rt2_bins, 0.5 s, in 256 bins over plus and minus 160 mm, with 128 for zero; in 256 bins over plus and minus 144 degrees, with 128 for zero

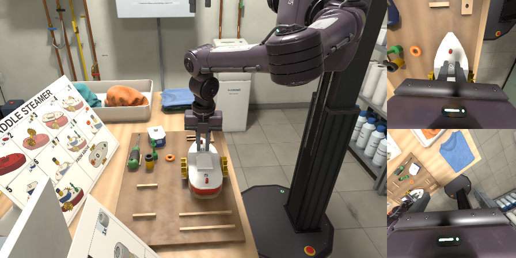R 396 -151 436, 0 0 -100, -53 -85 0, 110. L 417 211 81, 0 0 -100, -99 12 0, 16. Base. Camera 498 950 615, -6 -84 -53, -100 7 0

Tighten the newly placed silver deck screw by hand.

0 128 128 128 128 128 128 0 128 129 129 128 128 177 219 128 128 128
